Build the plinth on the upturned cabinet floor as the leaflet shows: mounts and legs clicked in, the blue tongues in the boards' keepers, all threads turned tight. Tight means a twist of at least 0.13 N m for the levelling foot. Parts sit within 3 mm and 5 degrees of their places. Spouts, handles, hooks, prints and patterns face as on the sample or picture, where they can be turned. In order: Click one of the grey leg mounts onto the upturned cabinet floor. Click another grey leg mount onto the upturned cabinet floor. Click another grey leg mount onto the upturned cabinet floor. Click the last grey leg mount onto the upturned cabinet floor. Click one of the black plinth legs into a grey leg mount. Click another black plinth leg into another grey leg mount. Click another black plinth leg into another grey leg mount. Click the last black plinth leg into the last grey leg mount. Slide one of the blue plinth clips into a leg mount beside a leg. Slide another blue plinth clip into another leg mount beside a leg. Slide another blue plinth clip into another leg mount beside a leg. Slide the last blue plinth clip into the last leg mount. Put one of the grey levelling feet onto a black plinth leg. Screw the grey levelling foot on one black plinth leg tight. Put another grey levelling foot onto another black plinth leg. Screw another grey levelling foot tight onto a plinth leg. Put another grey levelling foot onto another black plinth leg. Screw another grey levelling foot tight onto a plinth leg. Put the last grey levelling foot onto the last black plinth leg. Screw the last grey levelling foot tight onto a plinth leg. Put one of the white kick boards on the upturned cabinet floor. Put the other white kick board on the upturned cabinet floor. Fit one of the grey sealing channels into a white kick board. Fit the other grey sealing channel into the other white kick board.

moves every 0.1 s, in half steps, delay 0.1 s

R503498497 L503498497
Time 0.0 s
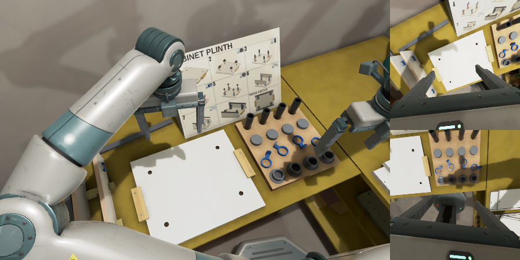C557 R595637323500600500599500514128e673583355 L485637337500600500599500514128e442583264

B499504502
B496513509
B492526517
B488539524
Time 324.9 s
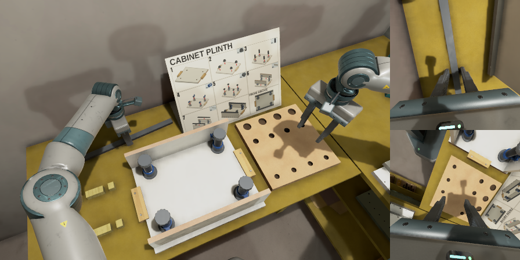C557 R591661351500600500437500578060e670599319 L432703370500600500546500411036e427620286

L499500496502500500464
hold
L498498498
hold
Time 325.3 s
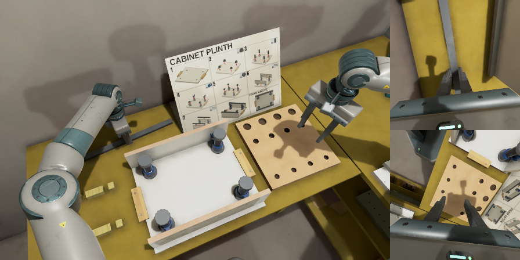C557 R591661351500600500437500578060e670599319 L432703370499600500546501411020e426620285

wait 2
L499488494
L501476486
L502454472
L505432456e468452469
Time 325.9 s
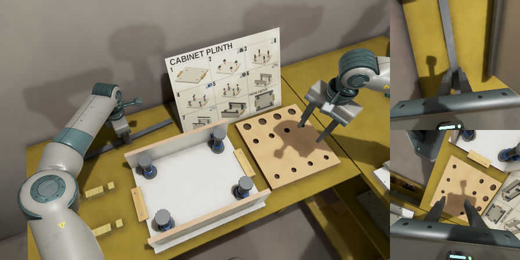C557 R591661351500600500437500578060e670599319 L432702369499600500547501411020e425619285

L506408440e457434452
L511394427502502500500e450422438
L516384422504504501500e449420430
L523382421506504501500e457420432
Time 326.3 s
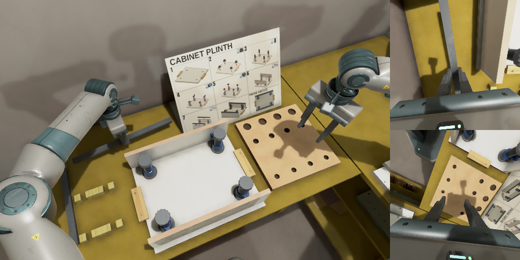C557 R591661351500600500437500578060e670599319 L433689361499600502546502411020e418609277

L532380425506504501500e466426436
L543384429505504503500e479426443
L563392442505504503500e498432463
L582406458505506503500e516436483
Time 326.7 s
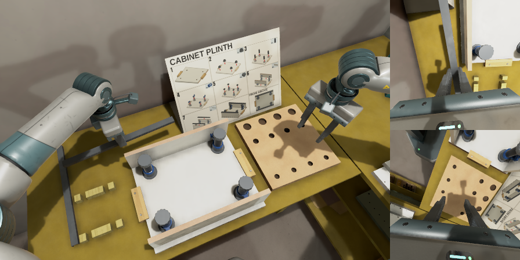C557 R591661351500600500437500578060e670599319 L438670350497600506544506410020e411595265

L603434485505506503500
L618462510505506503500
L629486529505504503500
L635498538508504502500e578488567
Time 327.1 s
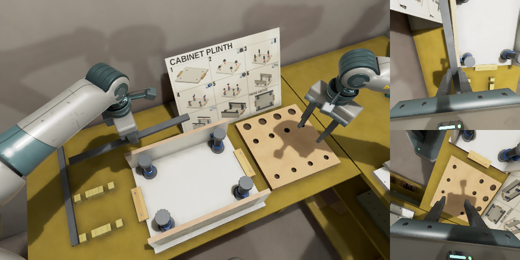C557 R591661351500600500437500578060e670599319 L453658346495599509541510409020e415586265

L633516540508504502500e582494568
L627532539510504502500e580504568
L604556532508504502500e565520561
L577572524508504502500
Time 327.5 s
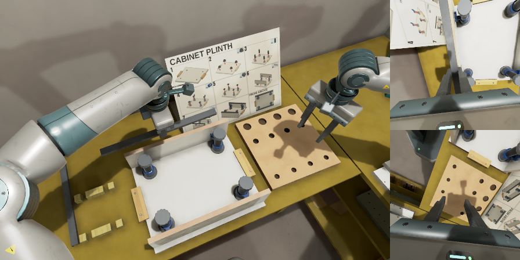C557 R591661351500600500437500578060e669599319 L475660353494599513539514409020e428585276

L544570513
L519554506
L506532499
hold
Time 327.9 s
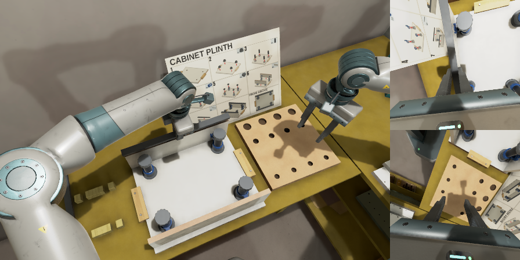C557 R591661351500600500437500578060e669599319 L485671356493598516537518409020e434589282

hold
hold
hold
L498504498
L498510500
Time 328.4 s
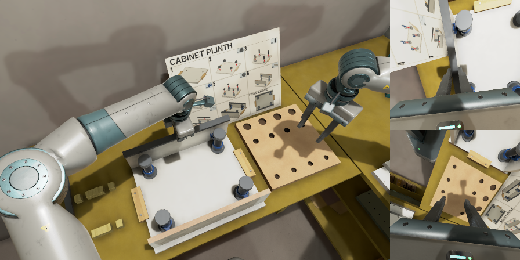C557 R591661351500600500437500578060e670599319 L485673356493598516537518409020e434590282

L498514500
L500514500
L500510498
hold
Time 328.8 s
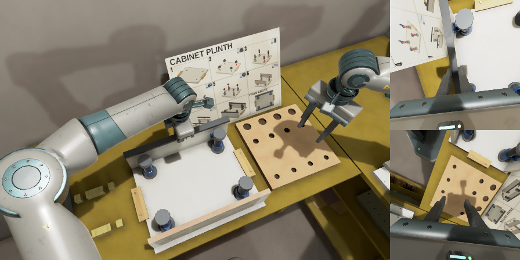C557 R591661351500600500437500578060e669599319 L485675356493598516537518409020e434592283

hold
hold
L496498497
L496498501
L493498503
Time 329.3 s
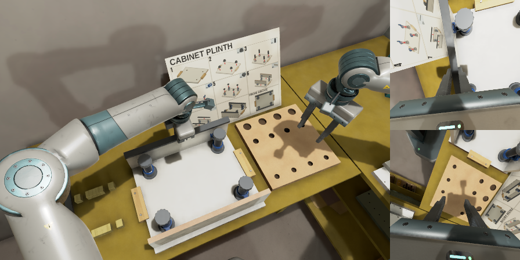C557 R591661351500600500437500578060e669599319 L485676356493598516537518409020e434592283

L495498505498500498500
L498500502491500494500
L498502500482500490500
L501508496476500489500
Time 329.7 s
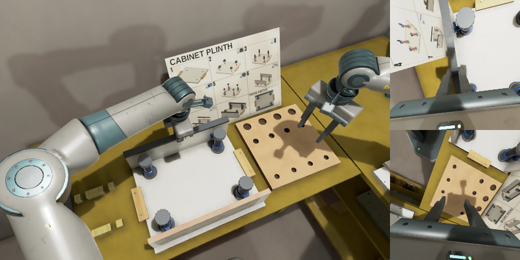C557 R591661351500600500437500578060e669599319 L485676357494599515537516408020e434593284

L501514496475500491500e523530525
L501522496
L501530496
L499528496
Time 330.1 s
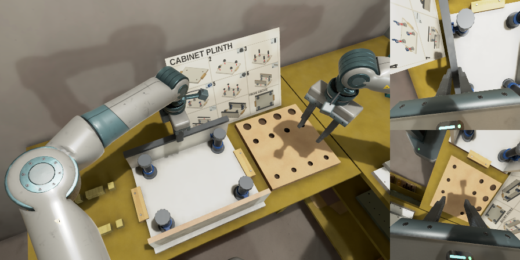C557 R591661351500600500437500578060e669599319 L485676357500600502537502407020e436597287

hold
hold
L498512498
L499496496498500500510
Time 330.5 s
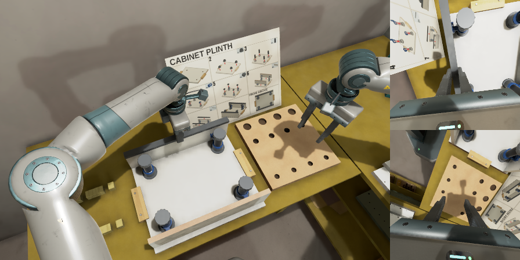C557 R591661351500600500437500578060e669599319 L485677357500600501537501407020e436597287

L499494496498500500508
L499488496
L499478496
L499476496
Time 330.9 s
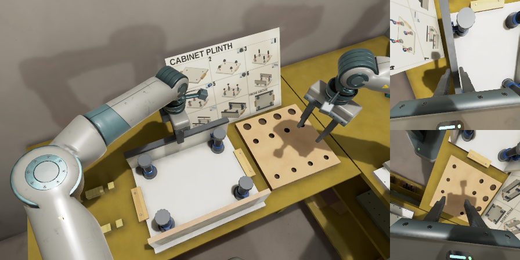C557 R591661352500600500437500578060e669599319 L485677357500600500537500407028e436597287

L498474498
L500476498
L500480498
hold
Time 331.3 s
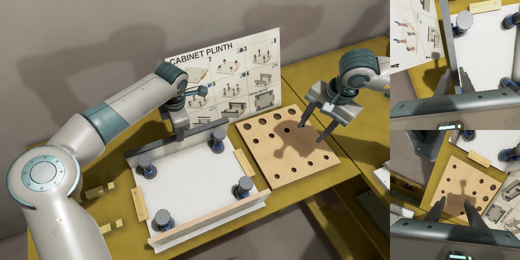C557 R591661351500600500437500578060e670599319 L485673357500600500537500407028e437595286

hold
L498498498500500500480
L498498498
hold
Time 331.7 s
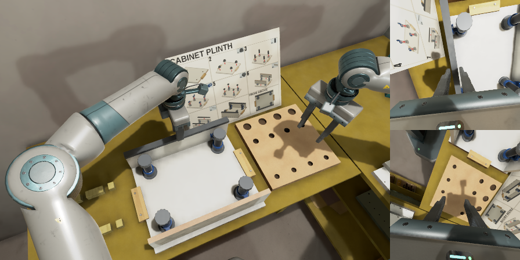C557 R591661351500600500437500578060e670599319 L485672357500600500537500407026e437595286

hold
L499500496
L498506498
L498514498
L498522498e505508505
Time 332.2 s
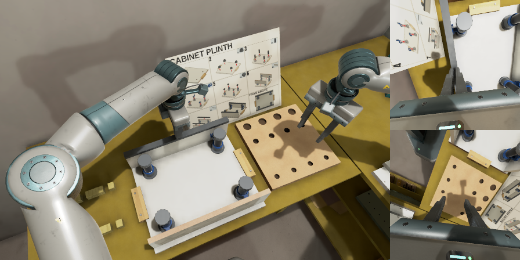C557 R591661351500600500437500578060e669599319 L485673357500600500537500407006e437595286

L498528498e505512507
L500530498
L499540496
L498548498
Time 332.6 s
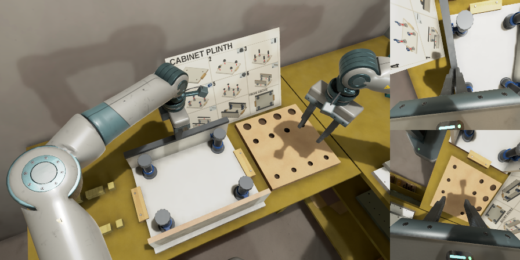C557 R591661351500600500437500578060e669599319 L485674357500600501538501407006e437596287

L498552498
L498552498
hold
hold
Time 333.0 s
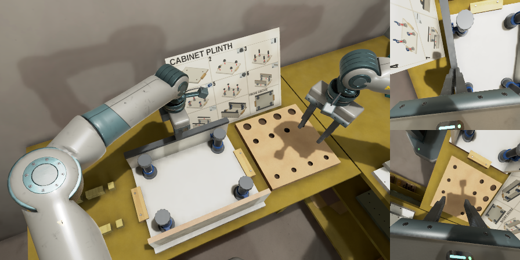C557 R591661351500600500437500578060e669599319 L485675357500600502537502407006e437597287

L498536498
L498522498
L499510496
L499500496
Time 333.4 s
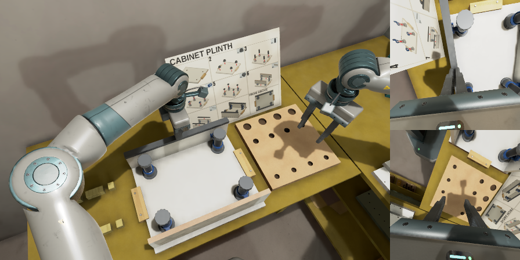C557 R591661351500600500437500578060e669599319 L485675357500600500537500407006e437597287

L499488496
L495474495500498500500
L481456484502486500500e489470483
L462444468502474500500e472460468
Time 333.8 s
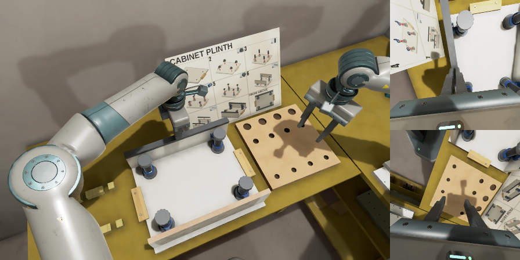C557 R591661352500600500437500578060e669599319 L484673357500600500538500408006e437596287

L437452450502462500500e449462451
L419468438500456498530e433472441
L406486431498454498500e424482433
L402498431498452500500
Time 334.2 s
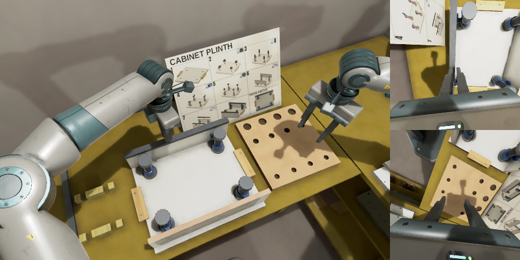C557 R591661351500600500437500578060e669599319 L472666348500600501559501419037e426589276

L403506429498452500500
L403510429500452500500
L403512427500452500500e430500424
L401514426500452500500e435498421
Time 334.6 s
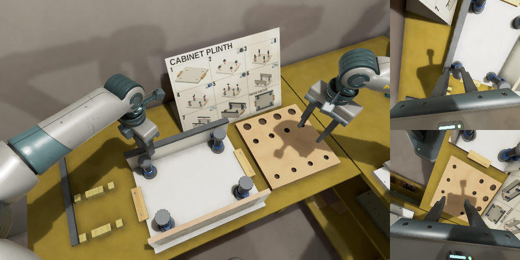C557 R591661351500600500437500578060e670599319 L458667338500600501577500436036e416588267

L401514426498450500500
L403512429498450500500
L403514429498452500500
L403514429500452500500e446512415
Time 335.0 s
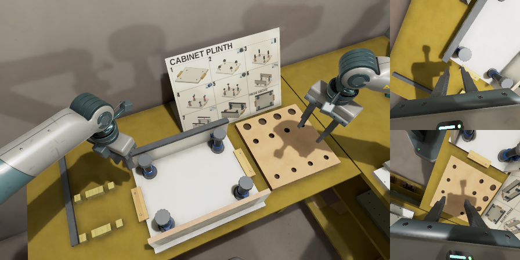C557 R591661351500600500437500578060e670599319 L442669327500600500591500460036e405588253

L401514428500452500500e450512414
L403512427500452500500
L403512427498452500500
L403514429498452500500
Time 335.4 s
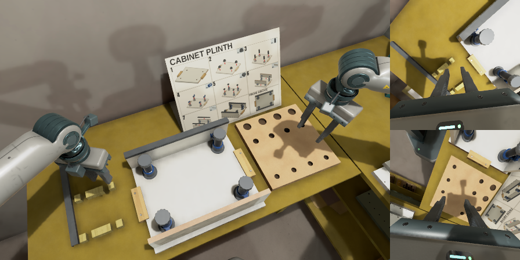C557 R591661351500600500437500578060e670599319 L426672315500600501599500486036e396590238

L403518429500452502500e465524421
L404522429500452502500e464536417
L408532432500452500500e465550423
L412544435500452500500
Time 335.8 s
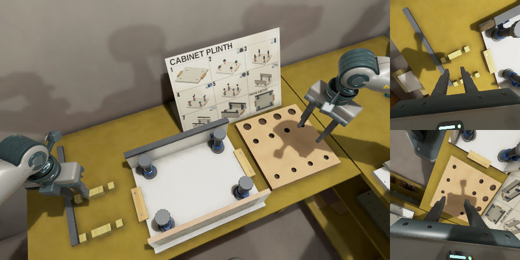C557 R591661351500600500437500578060e670599319 L410675304500600501599500513036e390594223

L424562445500452500500
L442572455500458502500
L463568470498470502500
L483552484
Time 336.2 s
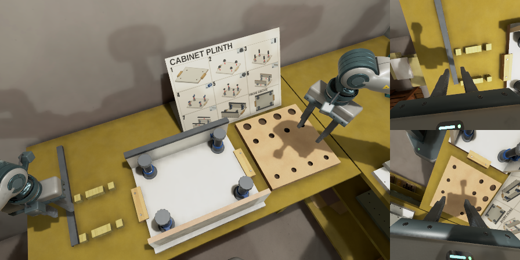C557 R591661351500600500437500578060e670599319 L398685295500600500592500538036e385603213

L493530494500494500500
hold
hold
hold
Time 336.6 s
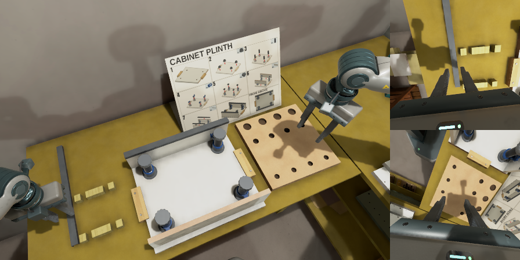C557 R591661351500600500437500578060e669599319 L396690295500600500591500542036e384606211

hold
hold
L502498498
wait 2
L498500508
L492502521
L483506541
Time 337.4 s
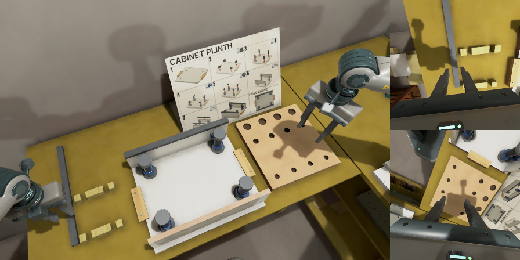C557 R591661351500600500437500578060e669599319 L396690295500600500591500542036e384607212

L473508562e514492568
L464512584500502500500
L458518595
L460528592502502502500
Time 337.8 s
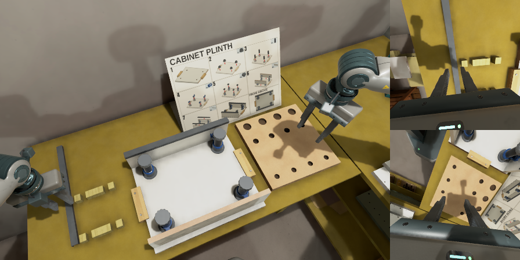C557 R591661351500600500437500578060e669599319 L391693308501600499591500542036e387606225

L466538577502502502500
L477542550
L488540526
L496532509
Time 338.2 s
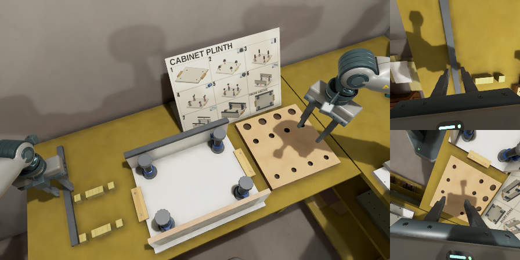C557 R591661351500600500437500578060e670599319 L386698318500600499591500541036e389609234

L500526502
hold
L500508498
hold
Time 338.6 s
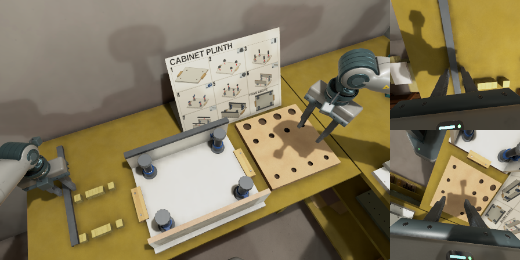C557 R591661351500600500437500578060e670599319 L386703319500600500591500541036e389612236

L500498498500500500464
L500498498
hold
hold
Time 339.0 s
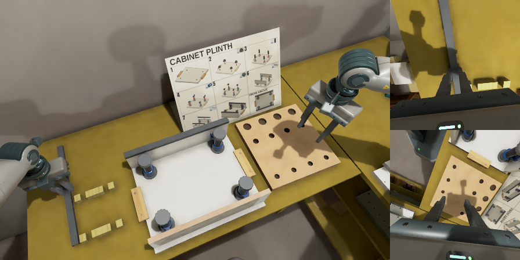C557 R591661351500600500437500578060e670599319 L386703319500600500591500541020e389612236

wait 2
L501486496e503492505
L501468496e504482501
L505438497e505470497
L513410497500504500500e506460493
L528388494500516498500e505454485
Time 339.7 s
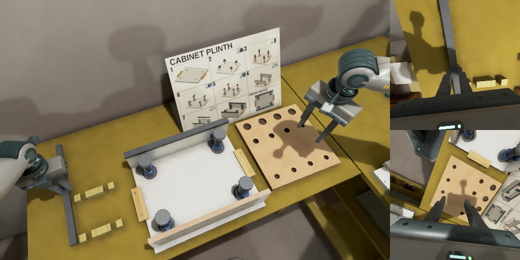C557 R591661351500600500437500578060e670599319 L386699318500600500591500541020e389609236

L545378489501530496500e506450483
L569384484501542496500e506454483
L590396480501546494500e507456485
L611424476499548494500e508464491
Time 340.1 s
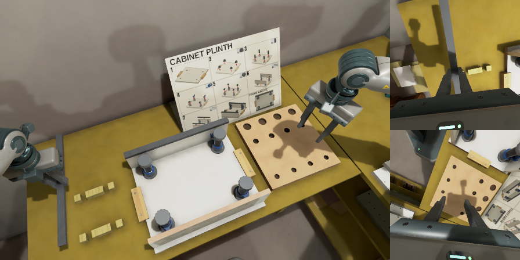C557 R591661351500600500437500578060e670599319 L394678317501600501597498525020e390600231

L626446473499548494500e509470498
L637468469499548494500e509478506
L641478470499548494500e510482512
L643484469499548494500e512484521
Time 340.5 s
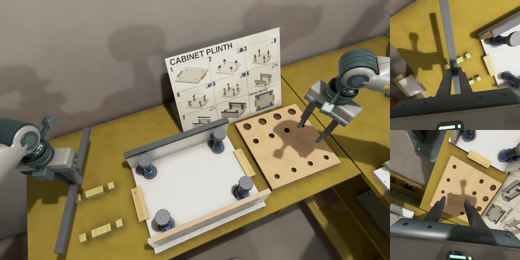C557 R591661351500600500437500578060e670599319 L412670314504600500600496502020e391596230

L643488469497548493500e516484530
L643488469497548493500e520484539
L641488468497548493500e524482544
L644488467497550493500e528480551
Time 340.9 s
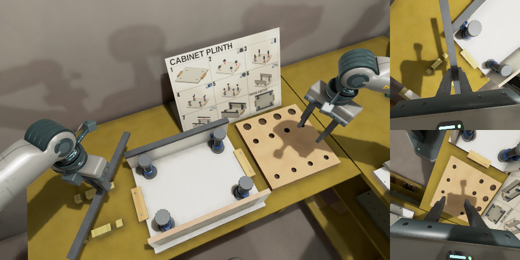C557 R591661351500600500437500578060e669599319 L435668309506600498596493475020e393593234

L642488466497548493500e535480558
L642488466497548493500e540480563
L641488468497548493500e546480571
L641488468497548495500e553478577
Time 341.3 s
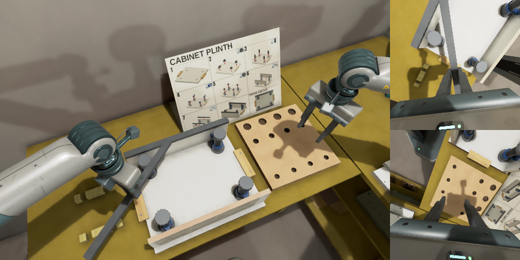C557 R591661351500600500437500578060e669599319 L458666304508600495586490449020e399589242

L641488468497548495500e561480582
L642488466495548495500e568480586
L640490466495548495500e576482587
L638496465495548495500e584486589
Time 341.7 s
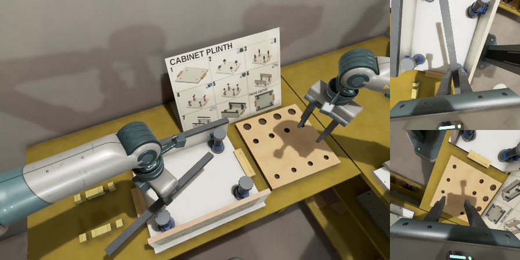C557 R591661351500600500437500578060e669599319 L481664299508599491568488428020e408584255

L636506467495548495500e588494590
L621524470495544495500
L597540475496536497500
L563546482498524498500
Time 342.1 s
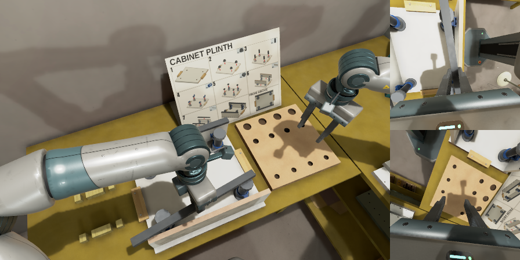C557 R591661351500600500437500578060e669599319 L503665294507599486546484413020e423582270

L533544489
L509528494
L501514496
hold
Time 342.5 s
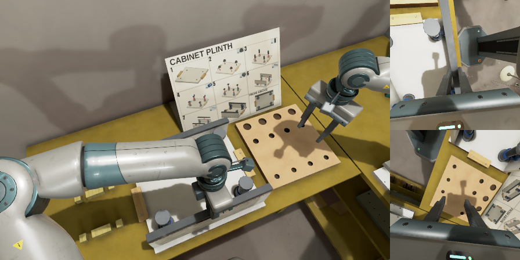C557 R591661351500600500437500578060e669599319 L512672292506599484537483409020e429586277

L500500498
hold
hold
hold
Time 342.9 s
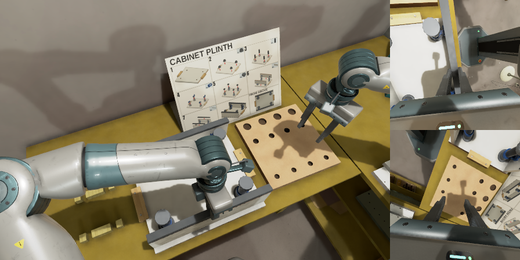C557 R591661351500600500437500578060e669599319 L512673292506599484537483409020e429587277

hold
L496498497
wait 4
L499504496
L499510496
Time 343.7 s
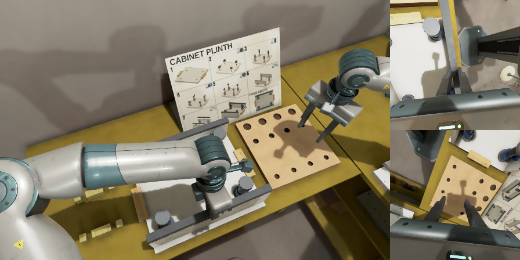C557 R591661351500600500437500578060e669599319 L511673292506599484537483409020e429587277

L497516495
L499516496
hold
hold
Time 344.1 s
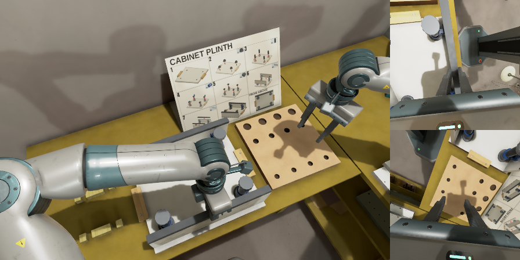C557 R591661351500600500437500578060e669599319 L511675292506599484537483409020e428588278

L499506496500500500500
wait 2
L497502495
L497500493
L498500491
L500500490502500500500
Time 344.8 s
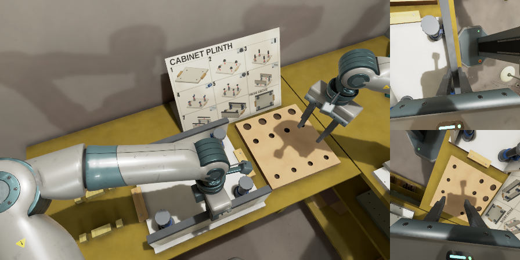C557 R591661351500600500437500578060e669599319 L511675292507598484537483409020e428588278

L502502492511500504500
L501502496521500508500
L500508498525500509500e523462497
L498514500525500509500e525466499
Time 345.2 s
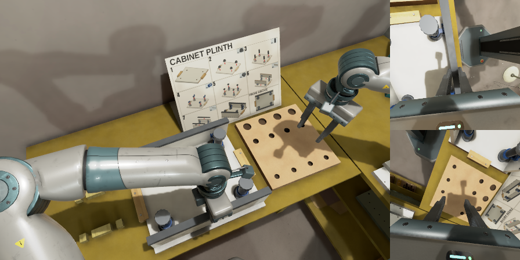C557 R591661351500600500437500578060e669599319 L511676291504599489537488408020e429586277

L498522500e519486506
L498528498509500504500e512504511
L498528498
hold
